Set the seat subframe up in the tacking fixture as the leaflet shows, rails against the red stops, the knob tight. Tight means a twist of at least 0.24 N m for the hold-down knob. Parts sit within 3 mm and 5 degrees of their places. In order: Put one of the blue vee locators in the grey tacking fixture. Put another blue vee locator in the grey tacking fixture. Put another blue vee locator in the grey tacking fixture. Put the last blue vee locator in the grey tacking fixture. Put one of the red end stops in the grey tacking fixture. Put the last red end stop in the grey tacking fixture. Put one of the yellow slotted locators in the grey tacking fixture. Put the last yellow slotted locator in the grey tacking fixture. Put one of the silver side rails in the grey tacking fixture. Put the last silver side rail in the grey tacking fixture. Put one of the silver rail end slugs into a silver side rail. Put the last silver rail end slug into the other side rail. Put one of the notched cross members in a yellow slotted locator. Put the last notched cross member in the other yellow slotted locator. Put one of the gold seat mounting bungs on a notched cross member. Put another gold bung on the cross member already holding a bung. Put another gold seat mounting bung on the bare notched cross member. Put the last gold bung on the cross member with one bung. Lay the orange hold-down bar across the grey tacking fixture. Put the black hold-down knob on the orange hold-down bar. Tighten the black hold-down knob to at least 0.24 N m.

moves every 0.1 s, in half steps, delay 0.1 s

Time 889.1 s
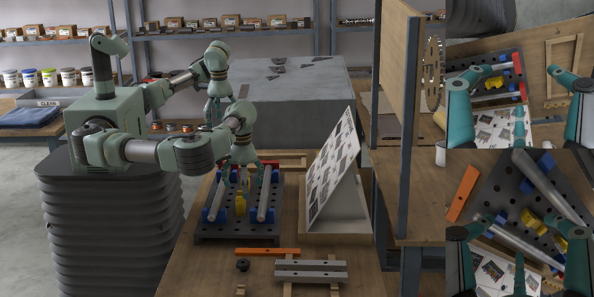C521 R503680643499600506496494600093t500445647i547527647m453527647e471626575 L489652729500600500481500598103t500560647i552470646m449470647e477619793

R550528371494512499500
R550528371494512499500
R550528371494512499500
R550528371494510499500
R550528371494510499500
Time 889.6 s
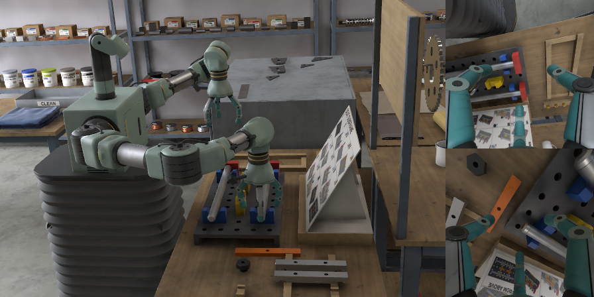C521 R515687614499600502505498600093t500445647i547527647m453527647e464628565 L489652729500600500481500598103t500560647i552470646m449470647e477619793

R549528370494510499500
R550528371495512497500
R550528371495512497500
R550526373495512497500
R548526377494510499500
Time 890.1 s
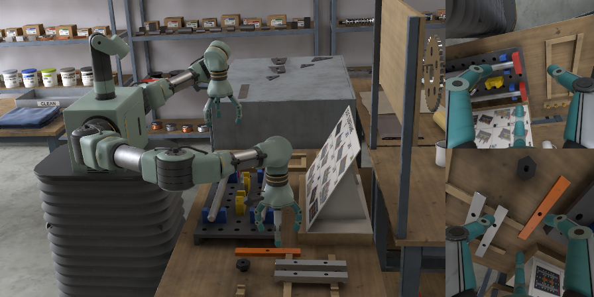C521 R526693588499600499513501599093t500445647i547527647m453527647e461630562 L489652728500600500481500598103t500560647i552470646m449470647e477619793

R544526384494510499500
R539526399496510500500
R532526420496508498500
R519524447496504498500
R508522473
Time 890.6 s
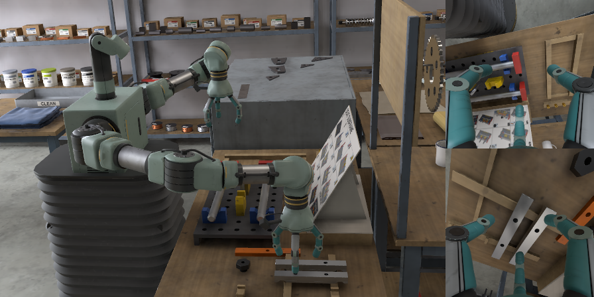C521 R535699567499600496519504598093t500445647i547527647m453527647e465633567 L489652728500600500481500598103t500560647i552470646m449470647e477619793

R503514490
hold
hold
hold
hold
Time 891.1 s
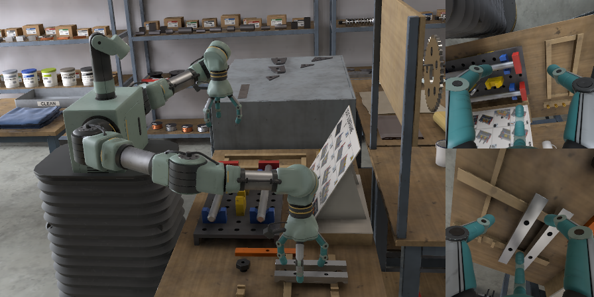C521 R537703561499600495520505598093t500445647i547527647m453527647e467635569 L488652728500600500481500598103t500560647i552470646m449470647e477619793

hold
hold
hold
R495496502
R494496504
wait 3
R498504504
R501514507
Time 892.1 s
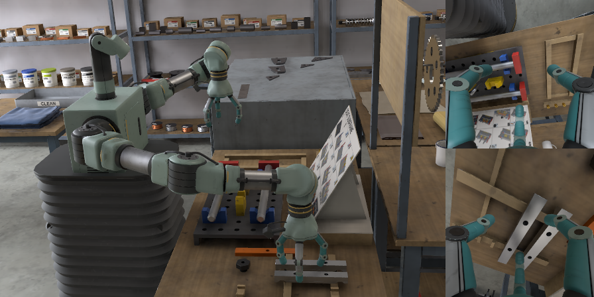C521 R537702562499600495520505598093t500445647i547527647m453527647e466635569 L489652728500600500481500598103t500560647i552470646m449470647e477619793

R500526509
R499534506
R497530501
R496524498
hold
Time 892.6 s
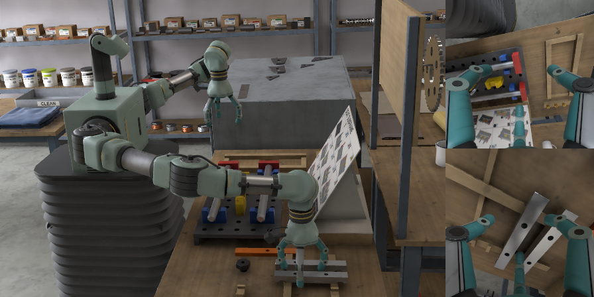C521 R537707563499600495520505598093t500445647i547527647m453527647e467638570 L489652728500600500481500598103t500560647i552470646m449470647e477619793

hold
hold
hold
Rt500521500i485492500m502499500
Rt500512504
Rt500514503i486492500
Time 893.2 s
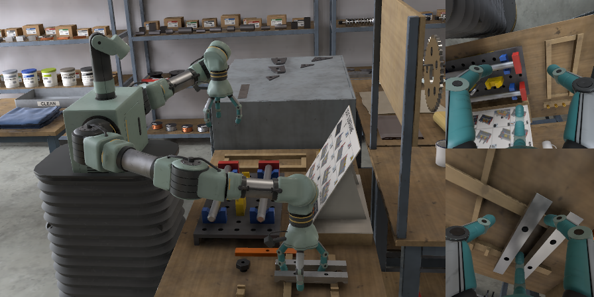C521 R537709562499600495520505598088t500450647i545526647m453527647e467639571 L489652728500600500481500598103t500560647i552470646m449470647e477619793

Rt500515501i492495500
Rt500519499
Rt500519498i494496499
Rt500519496i494496498
Rt500519495i494495498
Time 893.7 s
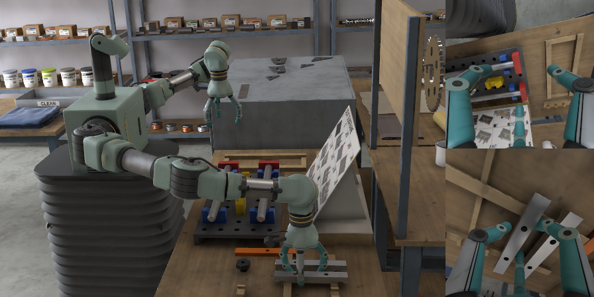C521 R537709562499600495520505598057t500477649i530517647m454526647e467639571 L489652728500600500481500598103t500560647i552470646m449470647e477619793

Rt500520493i496496498
Rt500521491i498494498
Rt500521489i499490497m500496499
Rt500519490i500485497m500492499
Ri498484498m501488499
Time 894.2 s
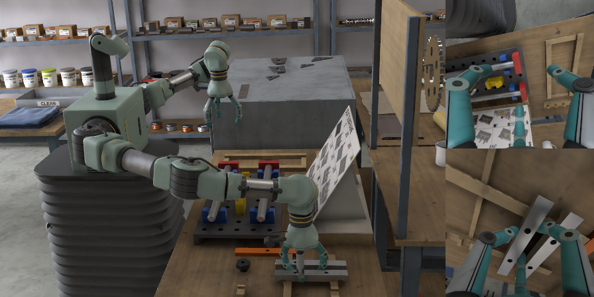C521 R537709562499600495520505598051t500490647i528522646m454530647e467639571 L489652728500600500481500598103t500560647i552470646m449470647e477619793

Ri497483498m501484499
R497494501
R497488501
R497482501
R497472501
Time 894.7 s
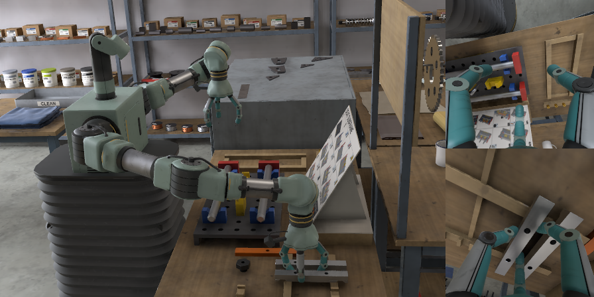C521 R537710562499600495520505598051t500489648i528522646m454527646e468639571 L489652728500600500481500598103t500560647i552470646m449470647e477619793

R492458507
R487436518
R475422543
R462420575
R449428602
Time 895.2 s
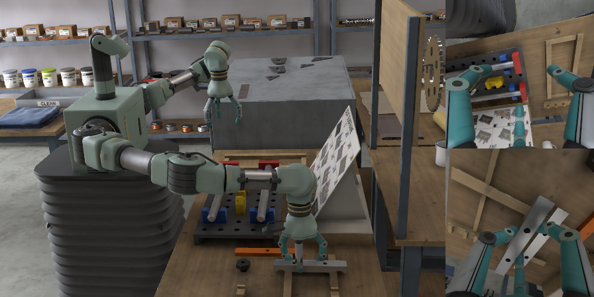C521 R536701565499600495520505598051t500489648i528522646m453527646e466634568 L489652728500600500481500598103t500560647i552470646m449470647e477619793

R441438618
R439444624
R440450626
R440456626
R439458628
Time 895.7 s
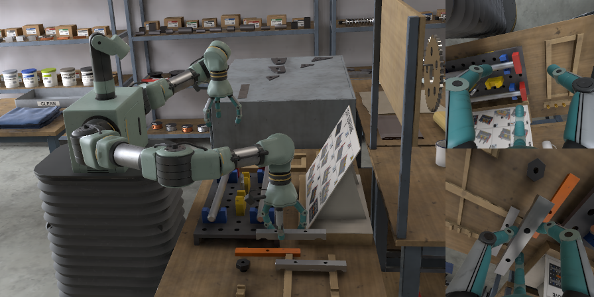C521 R525689587500600494520506598051t500489648i528522646m453526646e461626562 L489652728500600500481500598103t500560647i552470646m449470647e477619793

R438464630
R436468629
R437472632
R437476632
R437480632
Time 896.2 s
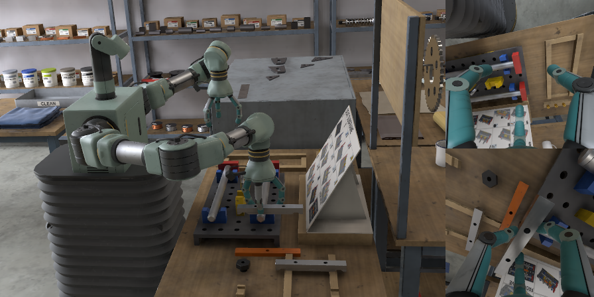C521 R514683613499600494520506598051t500489648i528522646m453526646e464623566 L489652728500600500481500598103t500560647i552470646m449470647e477619793

R435486631
R437490627
R439494624
R445500611
R452504597
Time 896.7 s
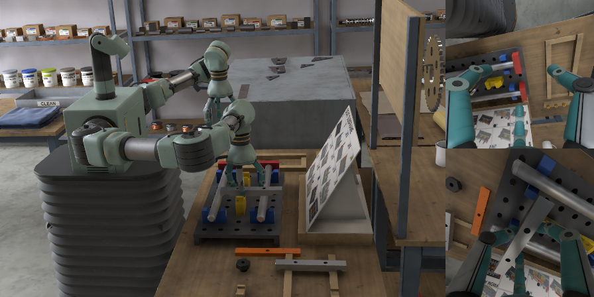C521 R501680639499600494520506598051t500489648i528522646m453526646e473624579 L489652729500600500481500598103t500560647i552470646m449470647e477619793

R462510570
R477514542
R487514518
R495510506
hold
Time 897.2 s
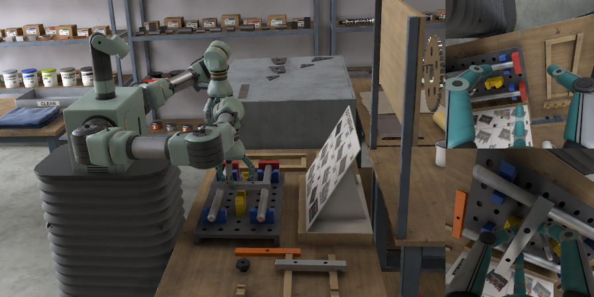C521 R495683653499600494520506598051t500489648i528522646m453526646e478627589 L489652729500600500481500598103t500560647i552470646m449470647e477619793

hold
hold
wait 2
R497496496
R498496495
hold
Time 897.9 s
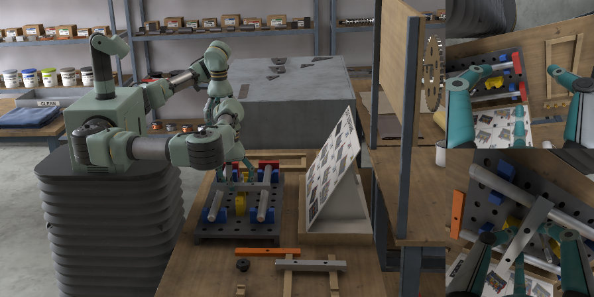C521 R495684654499600495520505598051t500489648i528522646m453526646e478628589 L489652729500600500481500598103t500560647i552470646m449470647e477619793

hold
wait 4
R498498499
R496504498
R495508497
R495510497503498499500
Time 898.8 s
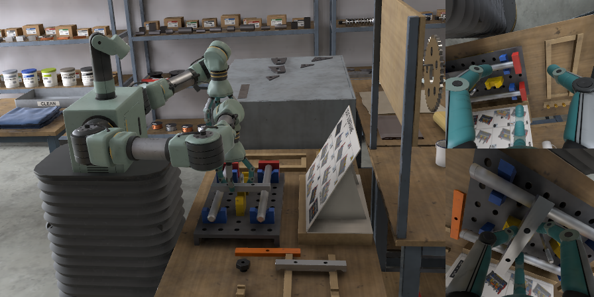C521 R495685653499600495520505598051t500489648i528522646m453526646e478628588 L489652729500600500481500598103t500560647i552470646m449470647e477619793

R495512497
R496512498
R496512498
R498510499
R498510499
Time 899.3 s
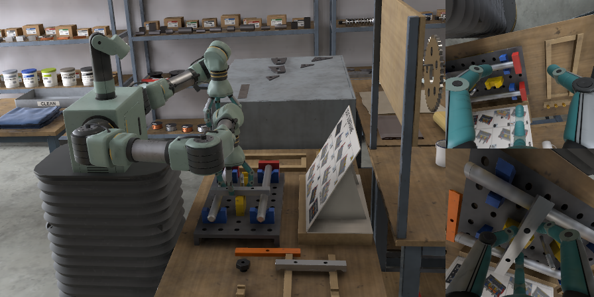C521 R494688653499600496520504598051t500489648i528522646m453526646e478631588 L489652729500600500481500598103t500560647i552470646m449470647e477619793

R498510499
R498510499
R496508498
R496506498
R496504498
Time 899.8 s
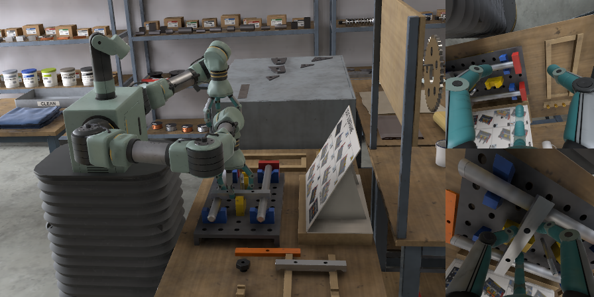C521 R494690653499600496520504598051t500489648i528522646m453526646e478632588 L489652729500600500481500598103t500560647i552470646m449470647e477619793

hold
hold
hold
hold
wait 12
Rt500517491i501497501m501500501
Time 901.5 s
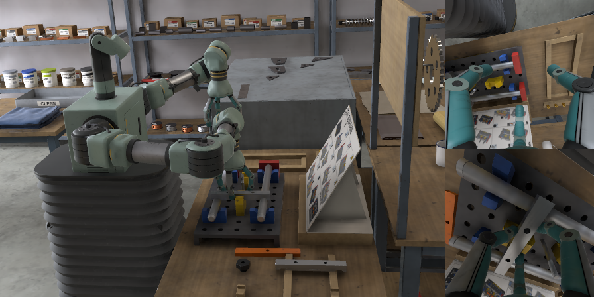C521 R494691653499600496520504598051t500489648i528522646m453526646e478633588 L489652729500600500481500598103t500560647i552470646m449470647e477619793

R498498499500500500500t500508496i501498500m501500500
R498496499t500499500i500499500m500499500
R498494499t500497501i502498500m498498500
R498492499t500496500i503499500m497499500
R499488497t500496500i504500500m496501500
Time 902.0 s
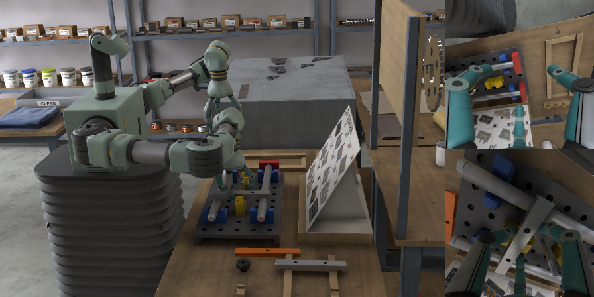C521 R494691653499600496519505598054t500486648i528524647m453528646e478633588 L489652729500600500481500598103t500560647i552470646m449470647e477619793

R498478495t500485499i510502500m491504500
R501466489t500474499i518505500m484508500
R512454470t500469500i522508500m481511500
R529450445t500473499m487508500
R548458414i507503500m496502500
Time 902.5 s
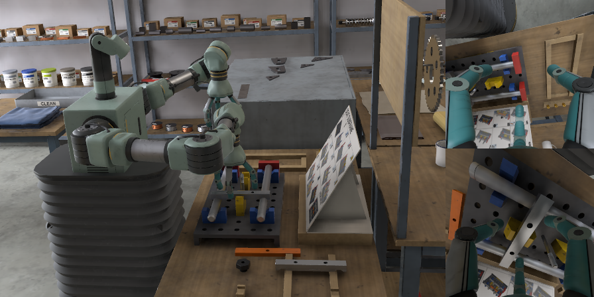C521 R495687652499600496519505598095t500461648i546528647m436536647e477630587 L489652729500600500481500598103t500560647i552470646m449470647e477619793

R558474393i500499500m503498500
R564490380i497497500m505497500
R566500376498502499500i495496500m505497500
R568508377m505497500
R568512377m506497500
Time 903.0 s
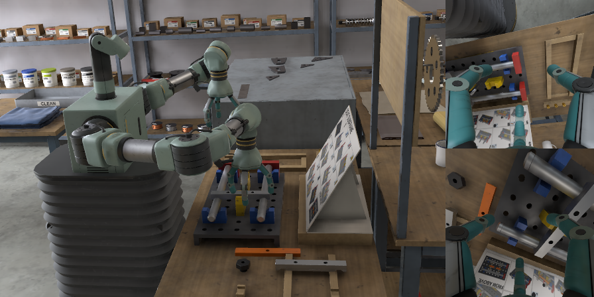C521 R506682632499600496520504598109t500445647i550529647m436537647e470625574 L489652728500600500481500598103t500560647i552470646m449470647e477619793

R567520379m506497500
R565524378m506497500
R564530380m506497500
R564534380m506497500
R563538382m506497500
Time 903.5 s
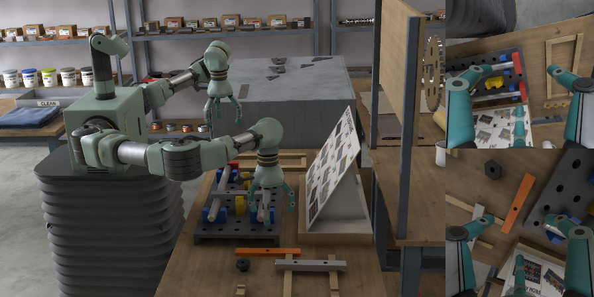C521 R522687605499600495520505598100t500444647i548528647m446531647e465625567 L489652728500600500481500598103t500560647i552470646m449470647e477619793

R562542383m505497500
R560544389
R555546398
R548544414
R537542431
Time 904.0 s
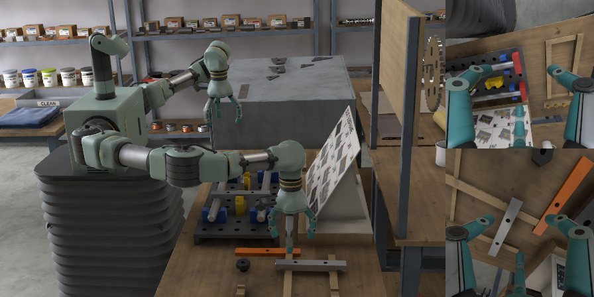C521 R534696582499600496520505598096t500444647i548528647m451528647e466630568 L489652728500600500481500598103t500560647i552470646m449470647e477619793

R523536458
R511528477
R502518492
R499506497
hold
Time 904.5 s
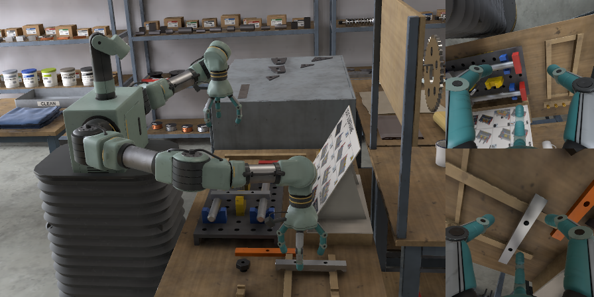C521 R539702575499600495520505598095t500444647i548528647m452528647e469635572 L489652728500600500481500598103t500560647i552470646m449470647e477619793

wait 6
R496498503
hold
hold
hold
R498504504
R500512509
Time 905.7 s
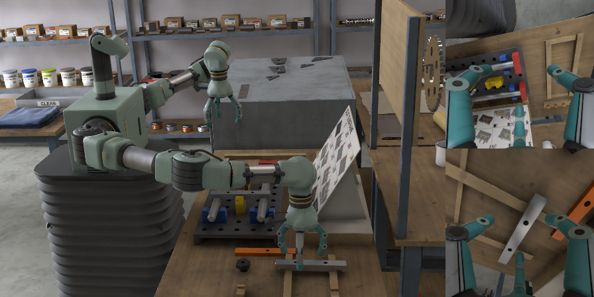C521 R539703575499600495520505598095t500444647i548528647m452528647e469635572 L489652728500600500481500598103t500560647i552470646m449470647e477619793

R500526509
R501532507
R499530502
R497522496
R495512496
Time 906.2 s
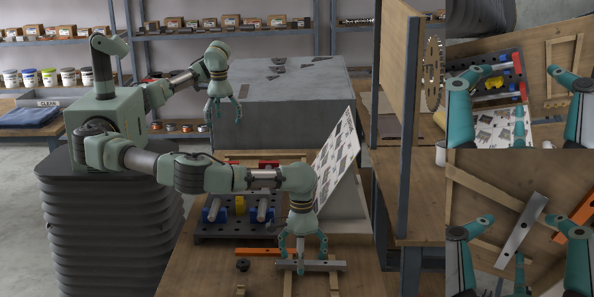C521 R539708576499600495520505598095t500444647i548528647m452528647e470638574 L489652728500600500481500598103t500560647i552470646m449470647e477619793

hold
hold
hold
Rt500511500i491495500m503498500
Rt500519501i485491500
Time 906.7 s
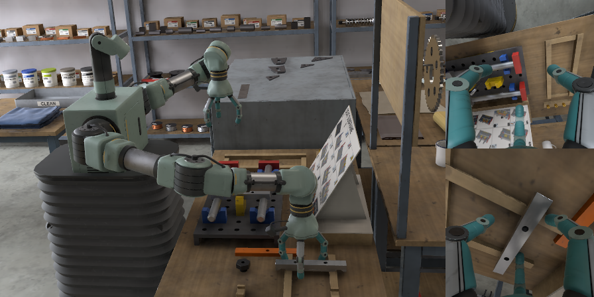C521 R539710576499600495520505598095t500445647i548528647m452528647e470639574 L489652728500600500481500598103t500560647i552470646m449470647e477619793

Rt500514503i485492500
Rt500513503i488493500
Rt500515501
Rt500518499
Rt500519497i495496499
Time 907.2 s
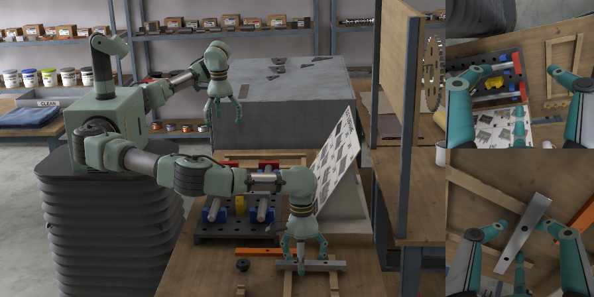C521 R539710576499600495520505598062t500471650i530518647m454527647e470639574 L489652728500600500481500598103t500560647i552470646m449470647e477619793

Rt500519496i495496498
Rt500519494i496496497
R497498501t500520492
Rt500522489i498492497m500498499
Rt500522488i499487498m501495499
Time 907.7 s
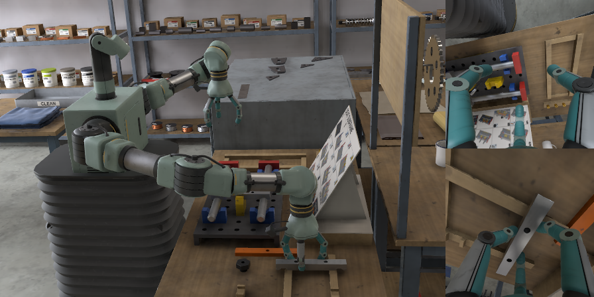C521 R539710576499600495521505598052t500489647i528522646m454529647e470639574 L489652728500600500481500598103t500560647i552470646m449470647e477619793

Rt500523487i498484498m501491499
Rt500523486i496482499m501486500
R497494501m502483500
R497488501
R497482501
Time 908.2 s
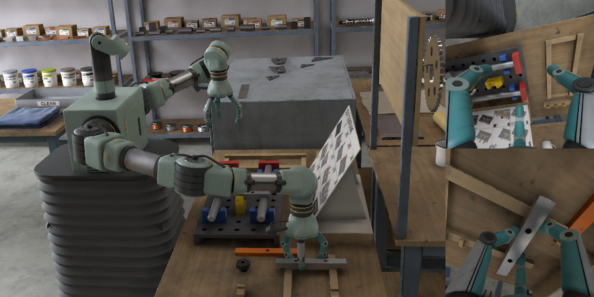C521 R539710576499600495520505598051t500491647i529523647m454529646e470639574 L489652728500600500481500598103t500560647i552470646m449470647e477619793

R497472501
R495454502
R492432507
R483408523
R472392544
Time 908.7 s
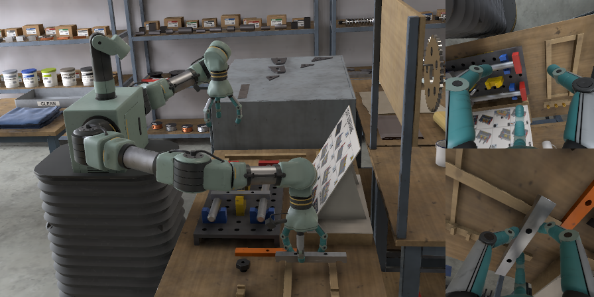C521 R539702576499600495520505598051t500491647i528524647m454528647e469636573 L489652728500600500481500598103t500560647i552470646m449470647e477619793

R458394569
R446408590
R436428607
R431442616
R429452621
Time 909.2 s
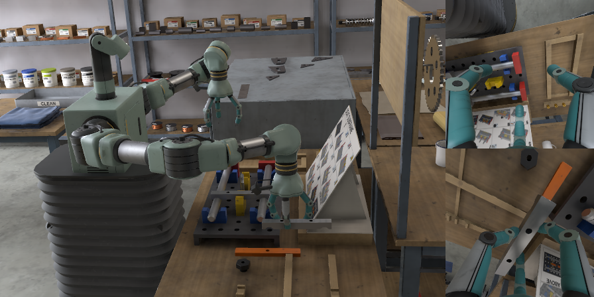C521 R530685592499600495520505598051t500491647i528524647m453528647e465624568 L488652728500600500481500598103t500560647i552470646m449470647e477619793

R432456623
R433460626
R437462627
R438464630
R442468632
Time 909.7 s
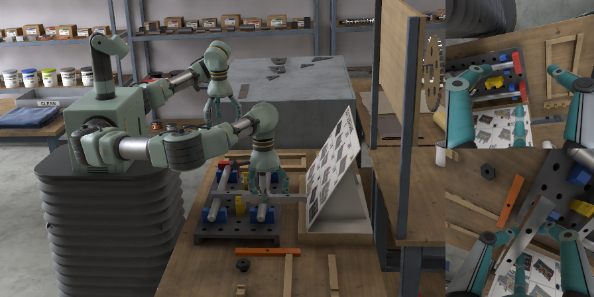C521 R517677617499600495520505598051t500491647i528524648m453528647e466620570 L489652728500600500481500598103t500560647i552470646m449470647e477619793

R445470633
R449474635
R455476636
R459480638
R462484639
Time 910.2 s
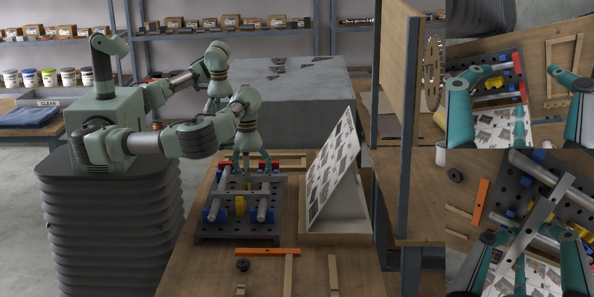C521 R508672641499600494520506598051t500491647i528524648m453528647e474617583 L489652729500600500481500598103t500560647i552470646m449470647e477619793

R466488641
R470492641
R477496642
R482508635
R486526626
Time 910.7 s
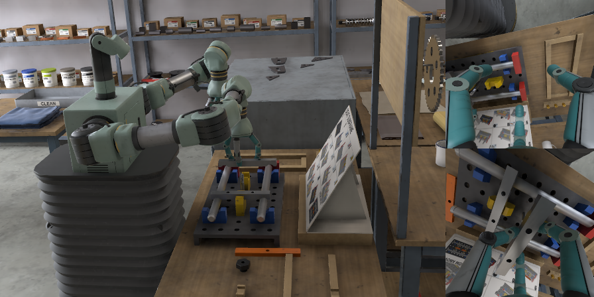C521 R502671673499600494520506598051t500491647i528524648m453528647e482617606 L489652729500600500481500598103t500560647i552470646m449470647e477619793

R488546603
R491560569
R495560538
R498546514
R497528505
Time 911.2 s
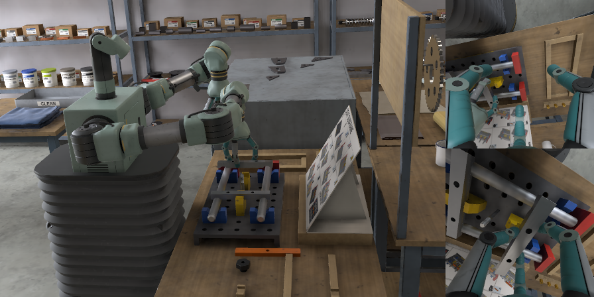C521 R500681690499600494520506598051t500491647i528524648m453528647e485623624 L489652729500600500481500598103t500560647i552470646m449470647e477619792

R496512500
R496502498501500498500
R496498498
hold
hold
hold
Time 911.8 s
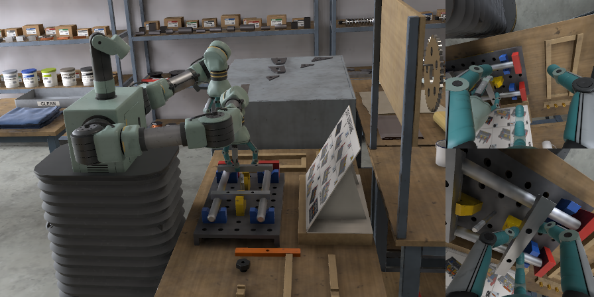C521 R500684691499600495521505598051t500491647i528524648m453528647e485627625 L489652729500600500481500598103t500560647i552470646m449470647e477619793

hold
R499496497
R500496496
hold
hold
R496494498
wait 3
R498496499
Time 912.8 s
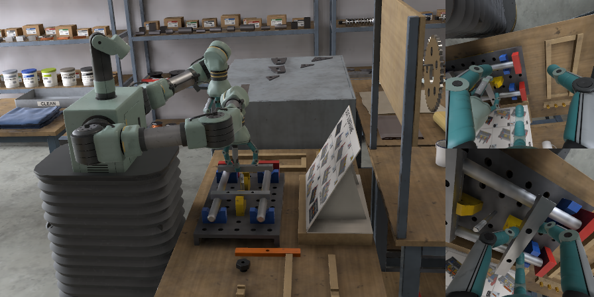C521 R501684690499600495521505598051t500491647i528524648m453528647e485627625 L489652729500600500481500598103t500560647i552470646m449470647e477619793

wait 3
R496498498
R497498496503500499500
R495502496505500498500
R496502494507500499500
R495506493509498500500e501528483
R495506493511498501500
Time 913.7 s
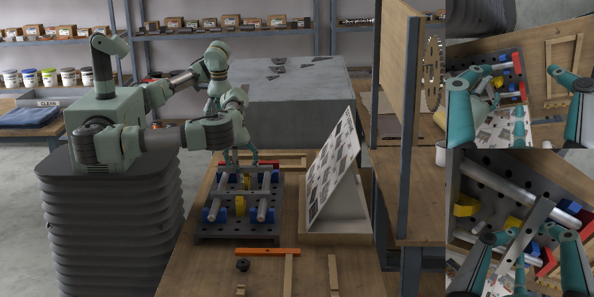C521 R500685690500600497520503598051t500491647i528524648m453528647e485628623 L489652729500600500481500598103t500560647i552470646m449470647e477619793

R494510495511498501500
R495510496
R496510498
R498510499
R498510499
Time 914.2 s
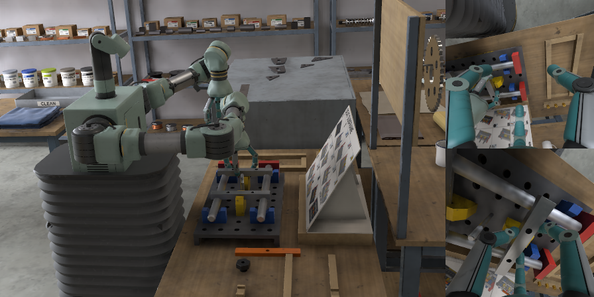C521 R500688690499600503519498598051t500491647i528524648m453528647e485633620 L489652729500600500481500598103t500560647i552470646m449470647e477619793

R497510496
R497508496
R497508496
R498508499
R498506499
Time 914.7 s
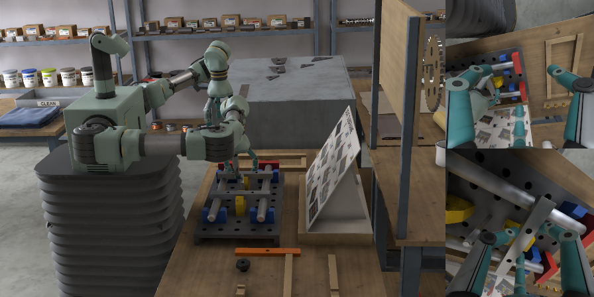C521 R500690690499600503519498598051t500491647i528524648m453528647e485635619 L489652729500600500481500598103t500560647i552470646m449470647e477619793

R498504499
hold
hold
hold
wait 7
Rt500514492i500496499m501499500
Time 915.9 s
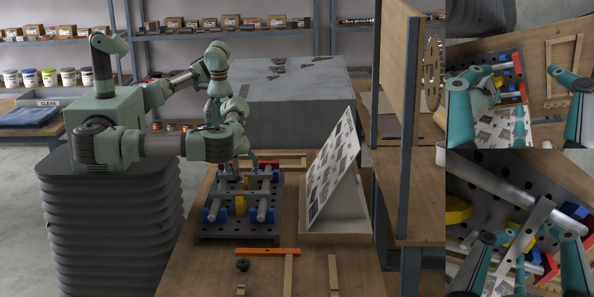C521 R500691690499600503519498598051t500491646i528525647m453529647e485636620 L489652729500600500481500598103t500560647i552470646m449470647e477619793

Rt500502499i500499500m500499500
R498496499t500499500i501500500m499500500
R498494499t500497500i502499500m497499500
R496492498t500496500i504500500m496500500
R497488496t500491500i507500500m493502500
R497480496t500476500i514503499m485507500
R497468496t500464500i519506499m480510499
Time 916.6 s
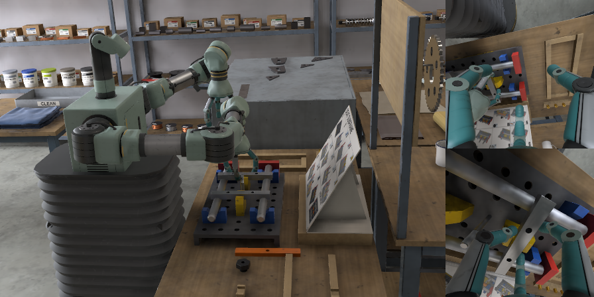C521 R500691690499600503519498598061t500485647i532526647m450531647e485635620 L489652729500600500481500598103t500560647i552470646m449470647e477619793

R496444498i517504499m487506500
R498422499i507500499m497501499
R498404499i499497500m504498500
R498400499i494496500m506497500
R497408496i495496500m505497500
